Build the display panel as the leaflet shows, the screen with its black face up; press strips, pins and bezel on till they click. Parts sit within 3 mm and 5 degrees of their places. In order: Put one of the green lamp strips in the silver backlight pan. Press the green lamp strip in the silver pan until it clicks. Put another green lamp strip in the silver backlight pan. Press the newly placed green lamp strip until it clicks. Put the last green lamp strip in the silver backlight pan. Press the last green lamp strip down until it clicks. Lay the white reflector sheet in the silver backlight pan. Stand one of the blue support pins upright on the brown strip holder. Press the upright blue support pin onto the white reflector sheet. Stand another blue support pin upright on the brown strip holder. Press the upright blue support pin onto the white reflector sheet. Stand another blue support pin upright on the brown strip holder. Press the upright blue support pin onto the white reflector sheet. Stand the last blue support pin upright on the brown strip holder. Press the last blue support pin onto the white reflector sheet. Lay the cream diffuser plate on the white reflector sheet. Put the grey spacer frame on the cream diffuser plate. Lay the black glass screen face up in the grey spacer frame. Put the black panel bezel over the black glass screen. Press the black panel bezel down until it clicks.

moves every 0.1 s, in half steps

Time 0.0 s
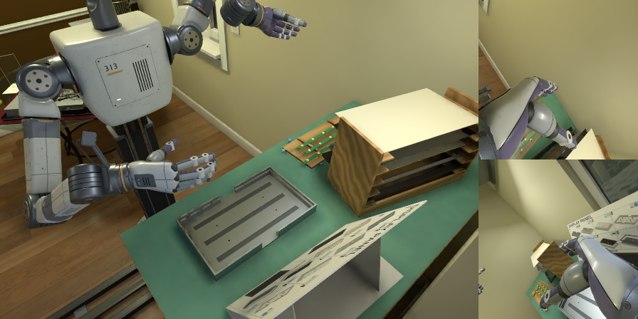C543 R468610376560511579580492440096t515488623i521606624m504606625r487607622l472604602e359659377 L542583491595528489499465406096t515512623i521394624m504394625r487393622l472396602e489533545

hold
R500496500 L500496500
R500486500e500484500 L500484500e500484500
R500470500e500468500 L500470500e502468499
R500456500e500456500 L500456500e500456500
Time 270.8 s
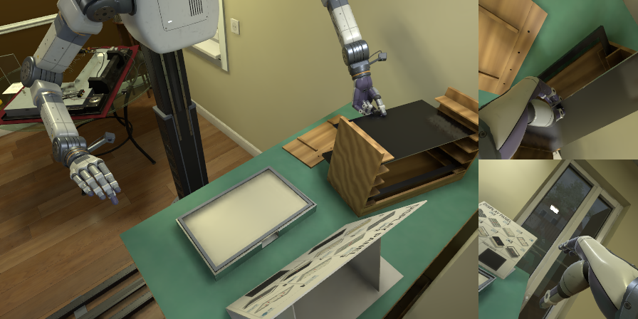C543 R418636367556557440539418459096t515488623i521606624m504606625r487607622l472604602e337606470 L610645456536520409508402482000t515457624i521446625m507446626r490460563l479461557e571566559

Lt507459474i497521489m498522486r500500497l501499498
Li497521489r500500497l501499498
Lr500500497l500500498
Ll500500498
Lr500499497l500500498
Rt517509502i501507497m500503500r500501500
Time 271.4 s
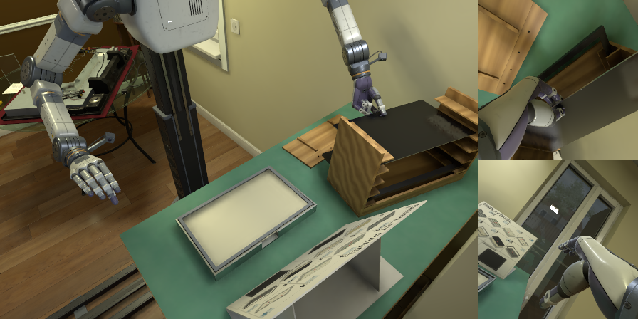C543 R418636367556557440539418459096t516488623i521606624m504606625r487607622l472604602e337606470 L610645456535520409508402481000t515457624i523446625m506446625r490459558l479460553e571566559

Rt548539497i502520490m500516497r499508497l499502499 Lt507460474l500499498
Rt559569479i504529482m500529491r498521491l496506496
Rt537588459i505531476m500537482r497525486l492512490 Lr499499499
Rt498579456i504519482m500529481r496526482l491514488
Rt481549471i502509490m501514489l492513487
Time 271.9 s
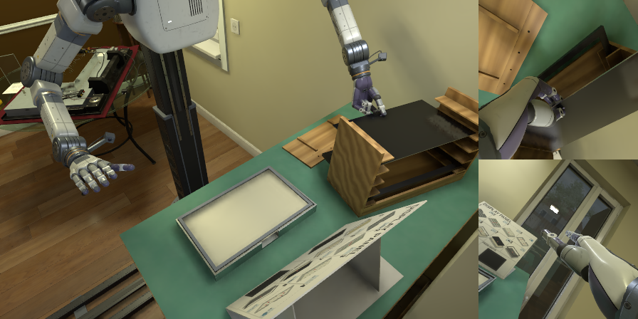C543 R418636367556557440539418459039t573590581i526640601m504649607r484638604l464617593e337606470 L610645456535520409508402481000t515457624i523446625m506446625r490458556l478459551e571566559

Rt483520489i500503497m501506494r499506495l496505494
Rt494502501i496492508m500494505r500498501l498502497
Rt495489508i491462524m499457521r500479513l500493506
Rt488474512i491428527m500410506r504429513l505460514
Rt477462508i494426515m502406468r506406478l513428495
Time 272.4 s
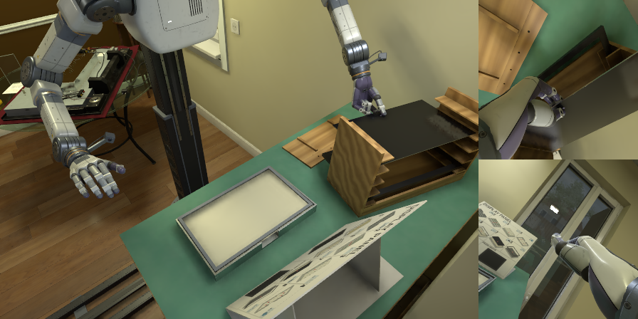C543 R418636367556557440539418459000t551584588i517588628m504580622r485591619l466592605e337606469 L610645456535520409508402481000t515457624i523446625m506446625r490458556l478459551e571566559

Rt467455495i500445500m502441450r506428453l515432464
Rt474468493i501474496r503471454l504463456
Rt485484495l505492475
Rt497496498i500497499m500499496r500500492l503500494
R503502503t498497498i500498500r500500497l501501497
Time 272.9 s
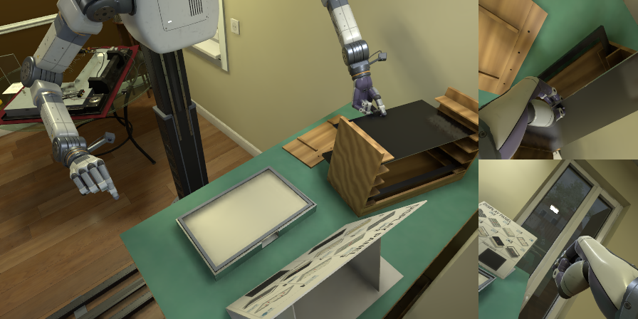C543 R418636367556557440539418459000t523547581i517549625m506544575r490540567l477538563e337606470 L610645456535520409508402481000t515457624i523446625m506446625r490458556l478459551e571566559

R516510513501498502500
R531520526t498498499
R551534544503496503500
R565546558504494505500
R573550565505494506500 Lt506460475r500499499l500499500
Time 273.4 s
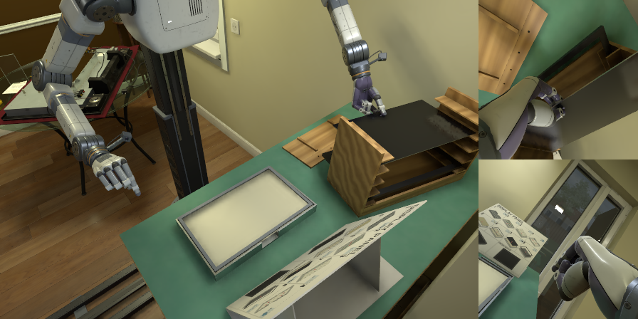C543 R429644377556560443543420458000t521544580i517548625m506543574r490540566l477539560e341610473 L610645456535520409508402481000t515457624i523446625m506446625r490458556l478459551e571566559

R574552566505494506500
R574550566507492505500
R573552565507492505500
R570550562504494505500
R569550560504494505500
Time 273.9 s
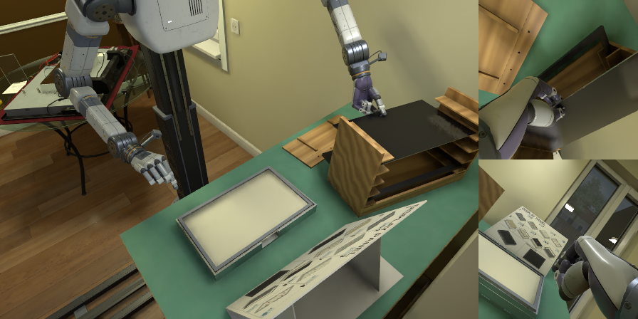C543 R448657394556565449549424457000t521544580i517548625m506543574r490540566l477539560e352618481 L610645456536520409508402481000t515457624i523446625m506446625r490457556l478458551e571566559

R566548557504494505500
R560546552505494503500
R556544547505494503500
R552542543
R550540540503496503500
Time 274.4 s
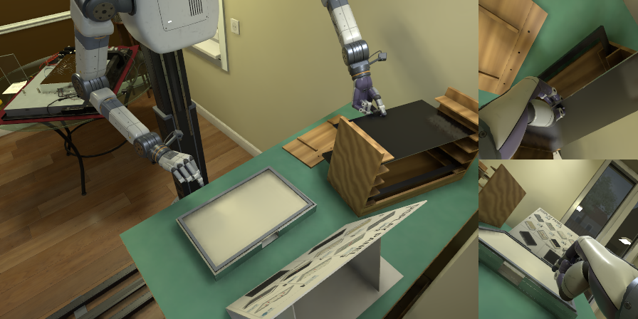C543 R463669406557568453552427457000t521544580i517548625m506543574r490540566l477539560e363624487 L610645456536520409508402481000t515457624i523446625m506446625r490457556l478458551e571566559

R549538538503496503500
R547540536503496503500
R547540536503498503500
R541536529503498503500
R536534520
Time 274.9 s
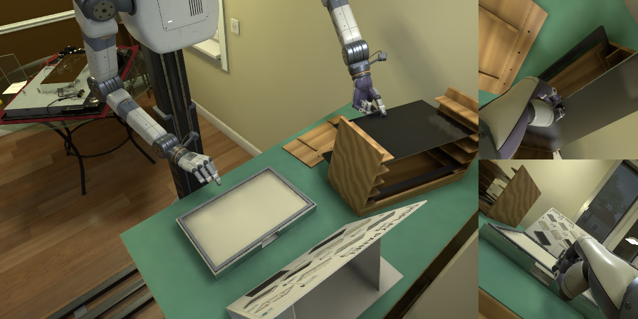C543 R474678415556570456555429457000t521544580i517548625m506543574r490540566l477539560e374628490 L610645456535520409508402481000t515457624i523446625m506446625r490457556l478458551e571566559

R525526503501498502500
R517520492
R510510487
R507506489
R507502489
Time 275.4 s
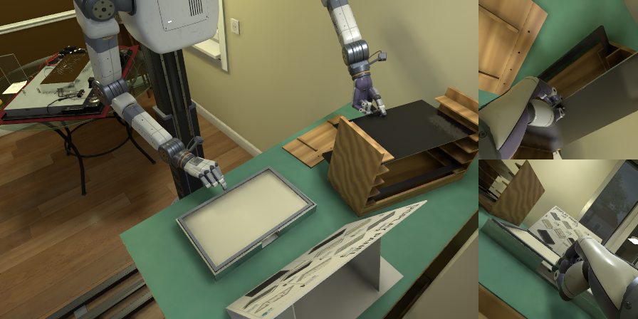C543 R478682413556571457556429457000t521544580i517548625m506543574r490540566l477539560e378630488 L610645456536520409508402481000t515457624i523446625m506446625r490457556l478458551e571566559

R508500491
R507500492
R503500495
Lt506461476m498523485
hold
hold
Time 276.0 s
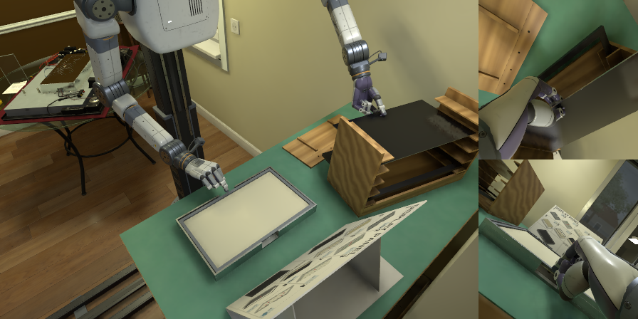C543 R479682411556571457556429457000t521544580i517548625m506543574r490540566l477539560e379631486 L610645456535520409508402481000t515457624i523446625m507446625r490457556l478458551e571566559

Le503490495
Le507480487
Le509474482
Le507476487
Le507478484
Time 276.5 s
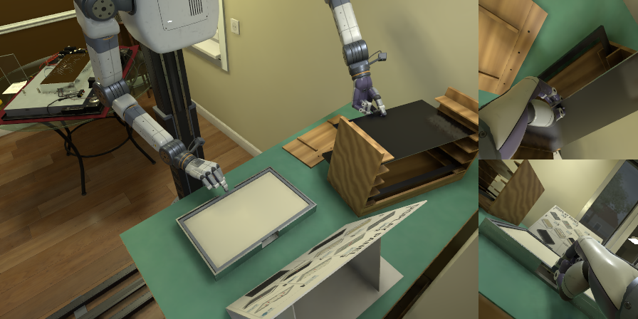C543 R479682411556571457556429457000t521544580i517548625m506543574r490540566l477539560e379631486 L610645456535520409507402481000t515457624i523446625m507446625r490457556l478458551e572562556

Le506476485
Le506478482
Le507478479
hold
L498502501e502490493
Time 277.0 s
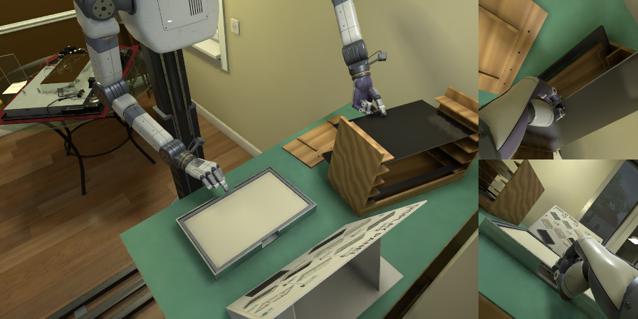C543 R479682411556571457556429457000t521544580i517548625m506543574r490540566l477539560e380630486 L610645456535520409508402481000t515457624i523446625m507446625r490457556l478458551e573557552

R497496505 L493504508493500498500e495514517
R492492512 L489502519489500496500e487534544
R487486516 L487502528485500494500e479546560
R484486518 L489500532482500494500e475548564
R483486517 L489500532482500494500
